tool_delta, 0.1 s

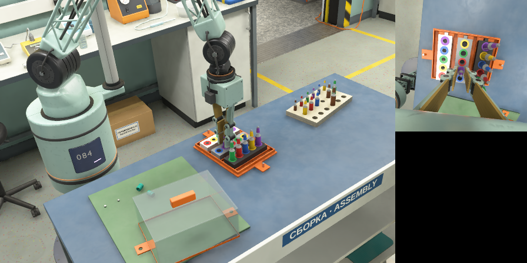R 17 861 1209, 0 100 0, 63 0 -78, 23. Base. Camera 930, -5 56 83, 100 9 0

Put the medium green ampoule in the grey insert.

R503500476 B500500500
